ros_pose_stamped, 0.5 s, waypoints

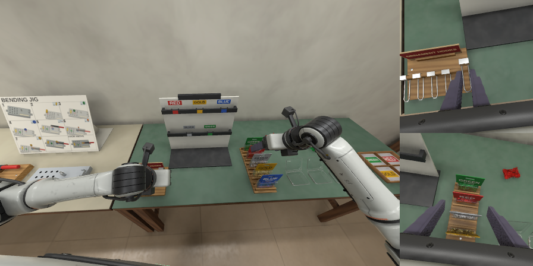R 539 -225 911, 50 8 -86, 17 -99 0, 93. L 386 196 851, 46 8 -89, 16 -99 0, 17. Base. Head 7 45. Camera 151 10 1357, 71 8 -70, 12 -99 0
right_pose: {position: {x: 0.5389, y: -0.2246, z: 0.9115}, orientation: {x: -0.962, y: -0.080, z: -0.259, w: 0.021}}
right_gripper: {position: 0.0930}
left_pose: {position: {x: 0.3858, y: 0.1963, z: 0.8514}, orientation: {x: -0.968, y: -0.079, z: -0.238, w: 0.020}}
left_gripper: {position: 0.0167}
base: {forward: 0.0000, left: 0.0000, turn_left: 0.000}
head: {pan: 0.117, tilt: 0.779}

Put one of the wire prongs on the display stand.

right_pose: {position: {x: 0.5391, y: -0.2248, z: 0.9112}, orientation: {x: -0.962, y: -0.080, z: -0.259, w: 0.022}}
left_pose: {position: {x: 0.5087, y: 0.0525, z: 0.9121}, orientation: {x: -0.968, y: -0.081, z: -0.237, w: 0.020}}
left_gripper: {position: 0.0118}
